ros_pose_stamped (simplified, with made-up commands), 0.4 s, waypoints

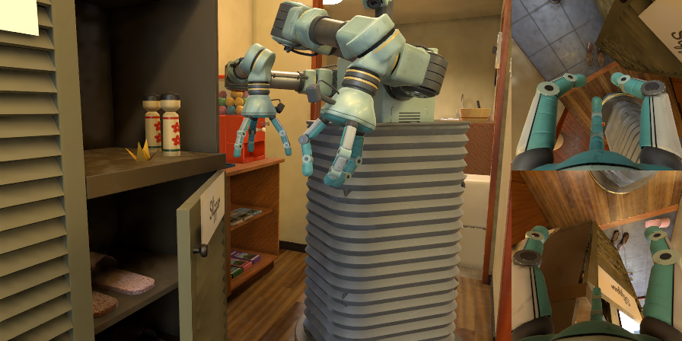R 426 42 882, 0 0 -100, 0 100 0, 142, tips 0 -82 147, 71 41 147, -71 41 147. L 440 491 882, 35 -2 -94, 68 -68 27, 42, tips 0 33 147, 23 -13 147, -23 -13 147. Camera 757 1133 993, -28 -95 -14, -96 28 0
right_pose: {position: {x: 0.4259, y: 0.0422, z: 0.8824}, orientation: {x: 0.000, y: -1.000, z: 0.000, w: 0.001}}
right_gripper: {position: 0.1421}
right_thumb: {thumb_x: 0.0000, thumb_y: -0.0818, thumb_z: 0.1467}
right_index: {index_x: 0.0707, index_y: 0.0408, index_z: 0.1467}
right_middle: {middle_x: -0.0707, middle_y: 0.0408, middle_z: 0.1467}
left_pose: {position: {x: 0.4405, y: 0.4911, z: 0.8822}, orientation: {x: 0.903, y: 0.392, z: 0.157, w: 0.079}}
left_gripper: {position: 0.0417}
left_thumb: {thumb_x: 0.0000, thumb_y: 0.0331, thumb_z: 0.1471}
left_index: {index_x: 0.0229, index_y: -0.0134, index_z: 0.1471}
left_middle: {middle_x: -0.0234, middle_y: -0.0134, middle_z: 0.1471}

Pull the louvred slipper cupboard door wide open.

right_pose: {position: {x: 0.4182, y: 0.0351, z: 0.8844}, orientation: {x: 0.000, y: -1.000, z: 0.000, w: 0.001}}
left_pose: {position: {x: 0.4897, y: 0.4854, z: 0.8589}, orientation: {x: 0.815, y: 0.511, z: 0.247, w: 0.116}}
left_gripper: {position: 0.0214}
left_thumb: {thumb_x: 0.0000, thumb_y: 0.0207, thumb_z: 0.1443}
left_index: {index_x: 0.0124, index_y: -0.0074, index_z: 0.1426}
left_middle: {middle_x: -0.0123, middle_y: -0.0074, middle_z: 0.1426}
